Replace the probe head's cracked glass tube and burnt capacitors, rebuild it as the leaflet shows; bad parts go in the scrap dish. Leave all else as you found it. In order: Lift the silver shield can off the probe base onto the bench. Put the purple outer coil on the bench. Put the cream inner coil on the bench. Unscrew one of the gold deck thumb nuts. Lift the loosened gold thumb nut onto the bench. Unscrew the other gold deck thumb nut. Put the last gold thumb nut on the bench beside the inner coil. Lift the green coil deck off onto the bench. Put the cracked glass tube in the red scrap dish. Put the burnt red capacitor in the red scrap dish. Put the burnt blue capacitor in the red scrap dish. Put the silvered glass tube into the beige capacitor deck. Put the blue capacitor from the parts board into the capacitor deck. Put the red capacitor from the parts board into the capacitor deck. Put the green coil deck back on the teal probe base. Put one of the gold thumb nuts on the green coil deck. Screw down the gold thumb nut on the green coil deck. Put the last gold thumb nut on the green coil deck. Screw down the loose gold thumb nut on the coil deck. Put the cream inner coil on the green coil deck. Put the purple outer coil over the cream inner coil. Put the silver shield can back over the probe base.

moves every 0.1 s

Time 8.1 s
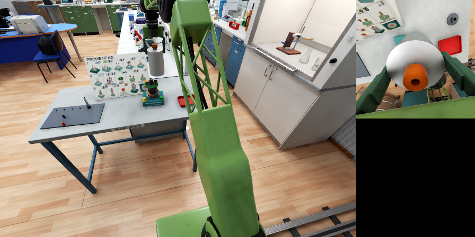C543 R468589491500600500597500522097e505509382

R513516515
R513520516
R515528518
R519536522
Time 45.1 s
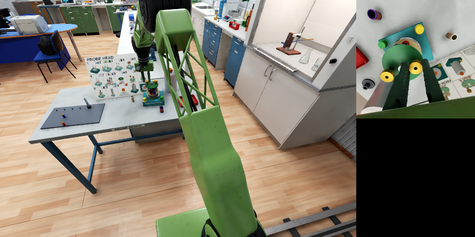C543 R451633477500600500400500498025e493516384

R500500500500500500508
hold
hold
hold
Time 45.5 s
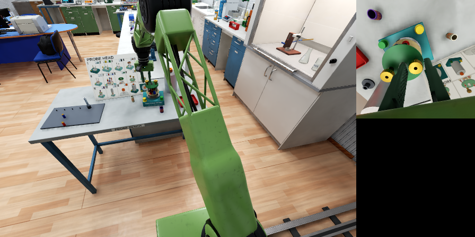C543 R451633477500600500400500498033e493516384

R500500500500512500500
R500500500500528500500
R500500500500537500500
R500500500500539500500
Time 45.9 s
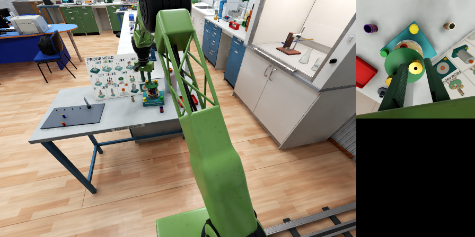C543 R450633477500600500403500525033e493516384

R500500500500539500500
R500500500500539500500
R500500500500539500500
R500500500500539500500
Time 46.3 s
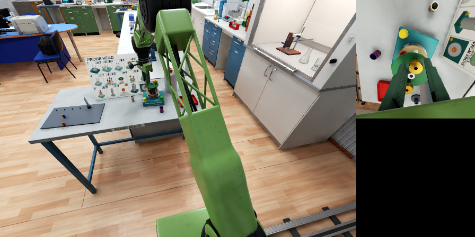C543 R451633477500600500441500581033e493516384

R500500500500539500500
R500500500500539500500
R500500500500539500500
R500500500500539500500
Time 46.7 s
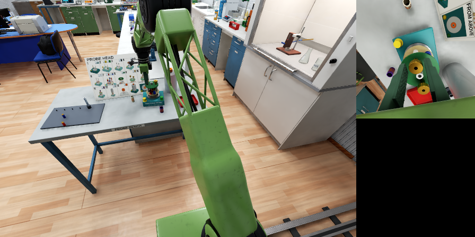C543 R451633477500600500489500599033e493516384

R500500500500540500500
R500500500500540500500
R500500500500539500500
R500500500500539500500
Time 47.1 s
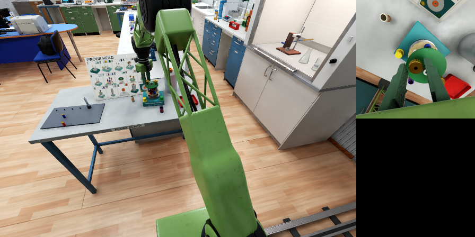C543 R451633477500600500555500584033e493516384

R500500500500539500500
R500500500500539500500
R500500500500539500500
R500500500500539500500
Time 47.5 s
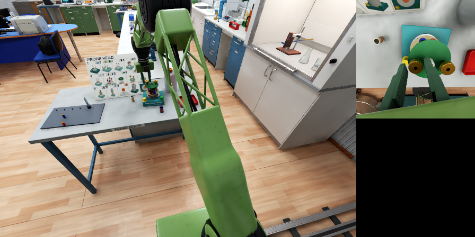C543 R451633477500600500589500545033e493516384

R500500500500539500500
R500500500500539500500
R500500500500539500500
R500500500500539501500
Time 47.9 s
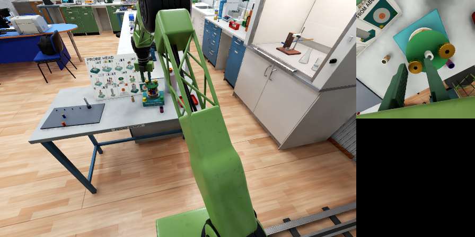C543 R451633477501600500598500479033e493516384

R500500500500539501500
R501500500500539500500
R500500500500539500500
R500500500500539500500
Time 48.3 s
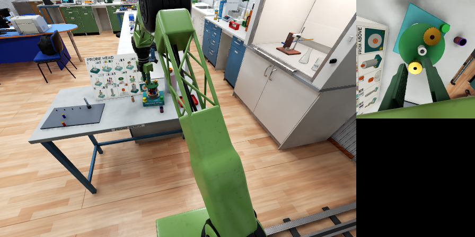C543 R451633477500600500568500427033e493516384

R500500500500539500500
R500500500500539500500
R500500500500539500500
R500500500500539500500
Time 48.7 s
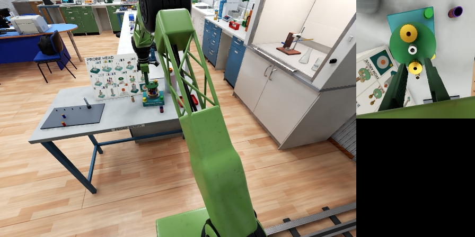C543 R451633477500600500515500401033e493516384

R500500500500539500500
R500500500500539500500
R500500500500539500500
R500500500500539500500
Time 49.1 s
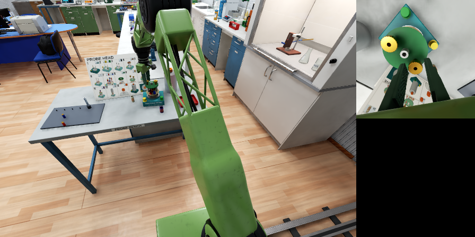C543 R451633477500600500456500410033e493516384

R500500500500533500500
R500500500500518500500
hold
R500499500
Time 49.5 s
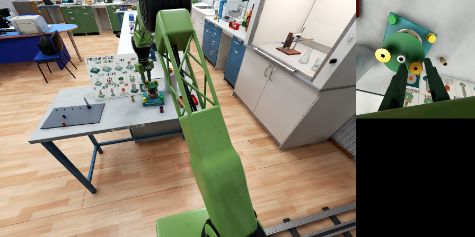C543 R451633477500600500431500428033e493516384

R500499500500500500485
hold
hold
hold
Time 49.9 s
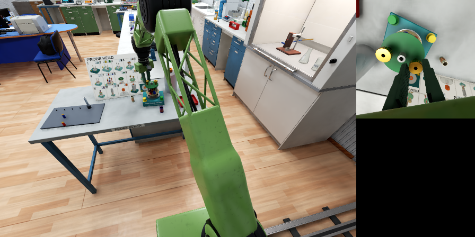C543 R451633477500600500431500428025e493516384

hold
hold
R500500500500498500504
R500500500500486500500
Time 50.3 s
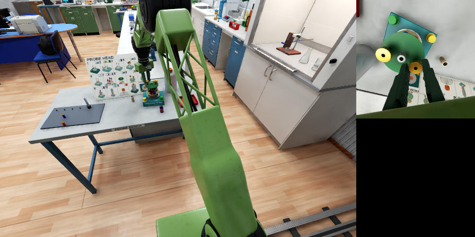C543 R451633477500600500432500427025e493516384

R500500500500471500500
R500500500500463500500
R500500500500461500500
R500500500500461500500
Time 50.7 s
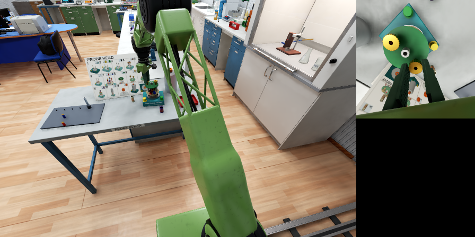C543 R451633477500600500476500403025e493516384

R500500500500461500500
R500500500500461500500
R500500500500460500500
R500500500500460500500
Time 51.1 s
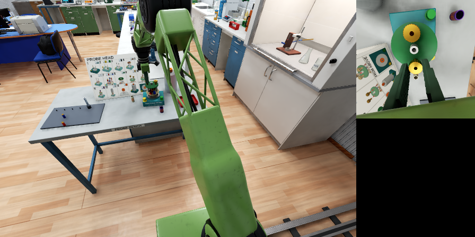C543 R451633478500600500529500404025e493516384

R500500499500461500500
R500500499500461500500
R500500499500461500500
R500500499500461500500
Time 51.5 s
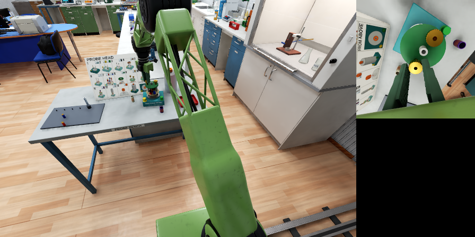C543 R451633478500600500583500444025e493516384

R500500499500461500500
R500500499500461500500
R500501499500461500500
R500501499499461500500
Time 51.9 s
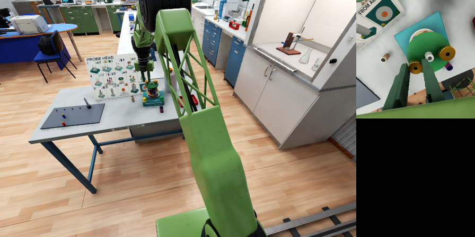C543 R451633478500600501600500500025e493516384

R500501499499461500500
R500501499500460500500
R501501499500460500500
R501501499500461500500
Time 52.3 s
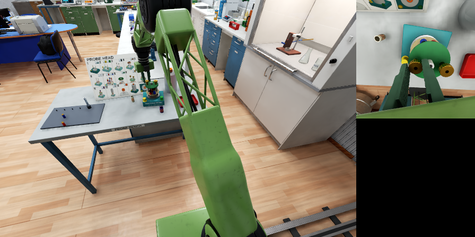C543 R450633478500600500582500557025e493516384

R501501499500461499500
R501501499500461499500
R501501499500461500500
R501501499500461500500
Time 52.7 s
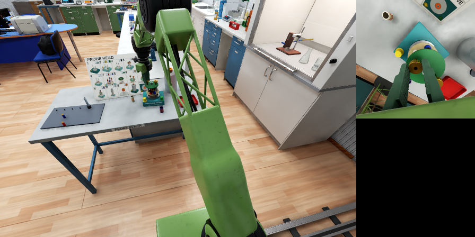C543 R450633478499600500535500594025e493516384

R501501499500461499500
R501501500500461499500
R501501500500461500500
R501501500500461500500
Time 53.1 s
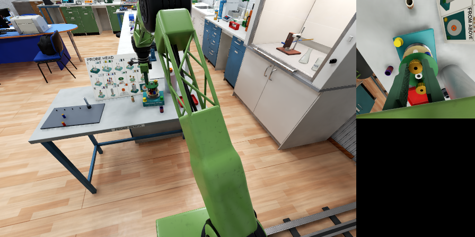C543 R450632478500600500476500597025e493516384

R501501500500461500500
R501501500500461500500
R501501500500460499500
R501501500500460499500
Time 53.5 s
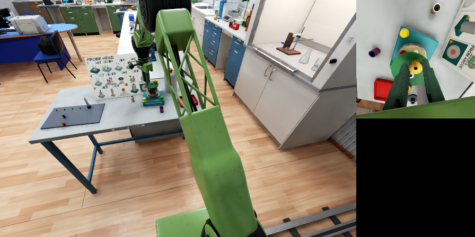C543 R450632477500600500425500566025e493516384

R501501500500461500500
R501501500500461500500
R501501500500461500500
R500501500500469500500
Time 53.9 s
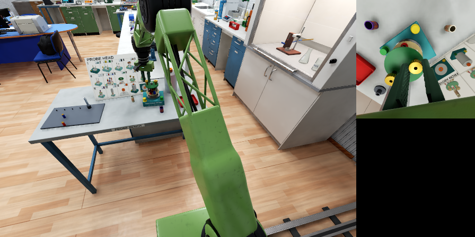C543 R451632477500600500402500519025e493516384

R500501500500484500500
hold
hold
R501501500500501500510
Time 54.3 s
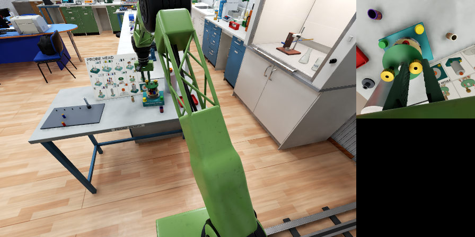C543 R450632477500600500400500497025e493516384

R500501500500501500508
hold
R500500500500500500500
R500500500500502500500
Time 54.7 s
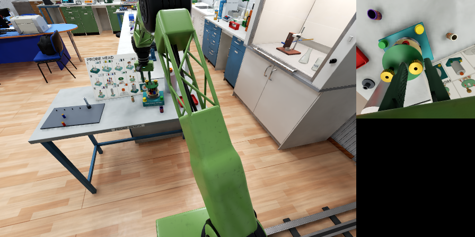C543 R451633477500600500400500497033e493516384

R500500500500515500500
R500500500500530500500
R500500500500538500500
R500500500500540500500
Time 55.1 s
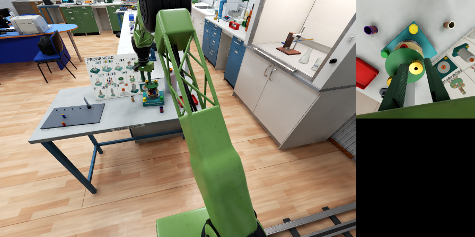C543 R451633477500600500404500528033e493516384

R500500500500539500500
R500500500500539500500
R500500501500539500500
R500500500500539500500
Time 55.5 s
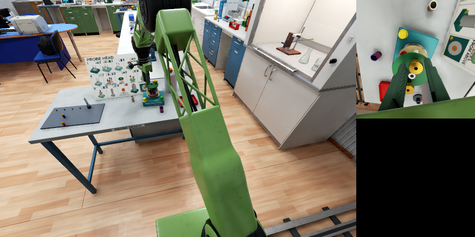C543 R451633477500600500443500582033e493516384

R500500500500539500500
R500500500500539500500
R500500500500539500500
R500500500500539500500
